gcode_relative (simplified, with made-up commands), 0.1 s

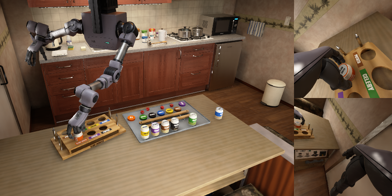R 394 -304 1190, 0 0 -100, 100 0 0, 96, tips 15 -12 123, 26 105 124, 5 106 125, -16 106 122, -40 102 103. L 685 182 926, -1 0 -100, -94 34 1, 60, tips 15 -9 125, 24 -84 126, 5 -84 126, -11 -40 66, -27 -38 59. Base. Camera 1441 883 1673, -82 -31 -48, -36 93 1

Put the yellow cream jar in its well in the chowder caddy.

T2 G91 G1 X-3.5 Y6.1 Z18.2 A0.0 B0.0 C-0.3 S59.5
